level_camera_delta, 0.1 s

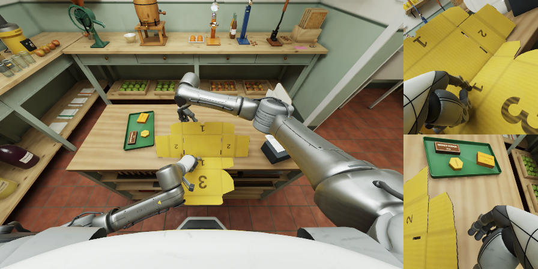R -62 551 505, 36 89 -28, -70 46 55, 78, tips 11 5 134, 25 98 135, 7 99 135, -11 99 131. L -47 672 286, 5 100 8, -42 10 -90, 0, tips 27 -86 102, 32 -120 131, 6 -44 71, -11 -40 63. Base. Head 0 52. Camera 1476, 0 79 61, 100 0 0

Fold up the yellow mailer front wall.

R500482474501500500501t500499500i500500500m500500500r500500500 L499508499496500503500t500500500i499505502m500500499r500500500 B500500500 E500499
